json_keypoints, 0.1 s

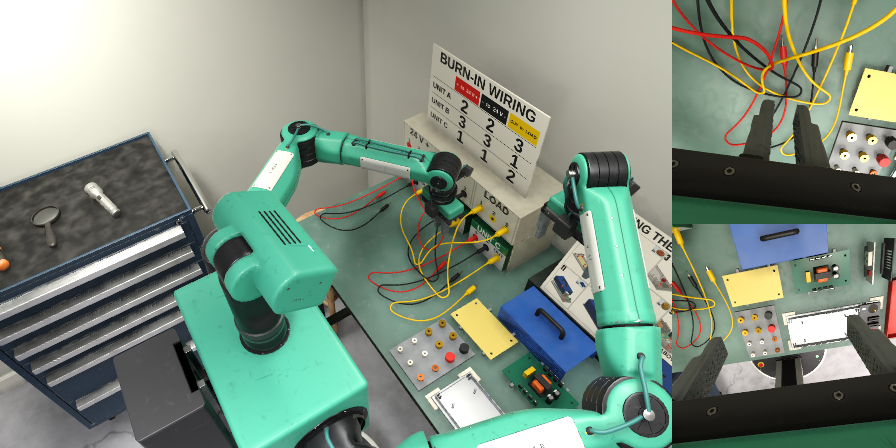R 644 -95 1216, 0 0 -100, 0 -100 0, 110. L 618 227 1002, 8 0 -100, 0 -100 0, 19. Base. Camera 1 -417 2004, 29 60 -75, 86 -50 -7
{"right": {"points": [644.3, -94.5, 1335.9, 644.1, -29.7, 1215.7, 644.1, -159.7, 1216.0]}, "left": {"points": [608.8, 226.5, 1121.6, 618.6, 207.3, 1002.0, 618.4, 245.8, 1002.0]}, "base": [0.0, 0.0, 0.000]}

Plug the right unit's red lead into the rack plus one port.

{"right": {"points": [644.3, -94.9, 1335.9, 644.2, -30.0, 1215.8, 644.2, -160.0, 1215.9]}, "left": {"points": [610.6, 226.6, 1121.6, 619.2, 207.2, 1001.9, 619.0, 245.7, 1001.9]}}
